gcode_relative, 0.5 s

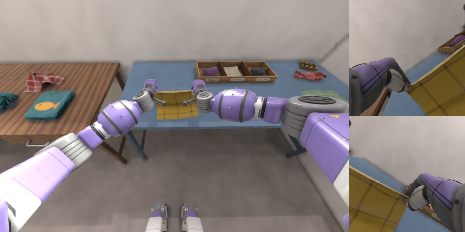R 644 -115 131, 53 0 -85, 85 0 53, 0, tips 16 45 122, 21 57 125, 5 54 124, -13 62 121. L 646 111 132, 53 0 -85, -85 1 -53, 0, tips 13 -40 126, 17 -52 126, 4 -49 126, -13 -47 121. Base. Head 0 54. Camera 122 0 600, 59 0 -81, 0 -100 0

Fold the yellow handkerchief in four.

T1 G91 G1 X-6.7 Y-0.7 Z-7.0 A0.0 B-1.0 C0.5 S0.0
T2 G91 G1 X-8.7 Y-1.1 Z-6.9 A0.0 B-1.0 C1.0 S0.0
